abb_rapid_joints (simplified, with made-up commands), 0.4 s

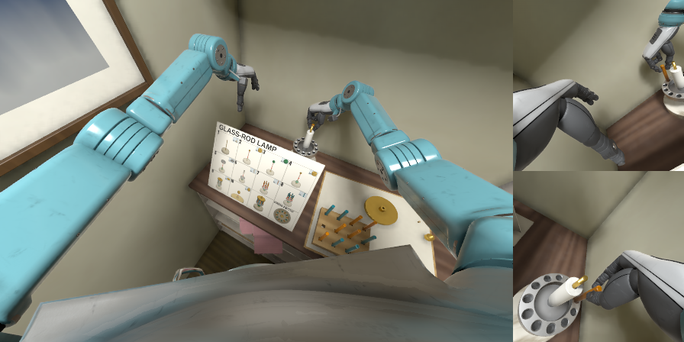R joints 55 24 -21 44 52 -62 -35, 639 -327 206, 1 0 -100, 89 45 1, 1, tips 17 35 125, 16 57 125, 7 45 63. L joints 76 -7 -48 40 47 -57 0, 656 -57 355, 10 -11 -99, -80 58 -15, 96, tips 15 12 123, 21 -106 124, 4 -106 125. Torso joints 454. Base. Camera 100 -10 700, 57 -8 -82, -14 -99 0
T_ROB_R: MoveAbsJ [55.2,24.2,-21.2,44.1,51.8,-61.8,-35.0], v10, fine, tool0;
T_ROB_R: g_MoveTo 1.1;
T_ROB_R: Set_thumb [16.7,35.0,124.5];
T_ROB_R: Set_index [15.9,57.3,125.4];
T_ROB_R: Set_middle [6.6,44.8,63.3];
T_ROB_L: MoveAbsJ [76.1,-7.3,-47.6,39.8,46.6,-57.1,-0.4], v10, fine, tool0;
T_ROB_L: g_MoveTo 96.0;
T_ROB_L: Set_thumb [15.2,12.0,123.1];
T_ROB_L: Set_index [21.2,-105.7,124.2];
T_ROB_L: Set_middle [4.1,-106.2,125.3];
Set_torso [454.3];
Set_base [0.0,0.0,0.0];

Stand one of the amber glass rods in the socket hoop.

T_ROB_R: MoveAbsJ [55.1,24.0,-21.2,43.3,51.8,-61.1,-35.6], v20, fine, tool0;
T_ROB_R: g_MoveTo 0.0;
T_ROB_R: Set_thumb [16.7,43.0,122.5];
T_ROB_R: Set_index [16.9,49.7,122.9];
T_ROB_R: Set_middle [6.5,44.8,63.1];
T_ROB_L: MoveAbsJ [76.1,-7.3,-47.6,39.7,46.6,-57.1,-0.4], v10, fine, tool0;
Set_base [0.0,0.1,0.0];
